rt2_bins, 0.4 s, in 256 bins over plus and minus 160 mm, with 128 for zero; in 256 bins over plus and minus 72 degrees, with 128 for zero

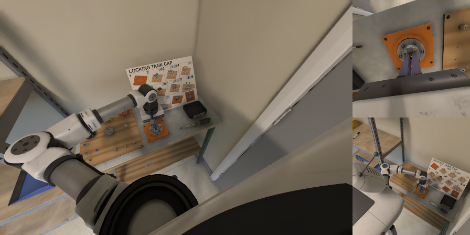R 653 -85 849, -2 0 -100, 0 100 0, 6. Base. Camera 240 -32 1389, 59 -27 -76, -41 -91 0

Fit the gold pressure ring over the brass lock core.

0 128 128 128 128 128 128 207 128 128 128
